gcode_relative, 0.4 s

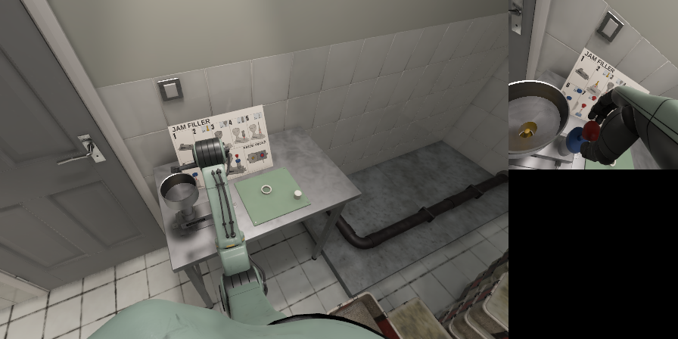R 361 536 224, 0 1 -100, 60 80 0, 47, tips 19 23 149, 31 89 150, 8 90 150, -13 50 73. Base. Head 45 48. Camera 86 56 853, 48 47 -74, 70 -71 0

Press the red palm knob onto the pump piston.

G91 G1 X0.0 Y0.0 Z0.0 A0.0 B0.0 C0.0 S46.6
M100 (thumb) 0.1 1.1 0.0
M100 (index) 0.2 -1.5 0.0
M100 (middle) 0.0 -1.8 0.0
M100 (ring) 0.1 -0.2 2.6
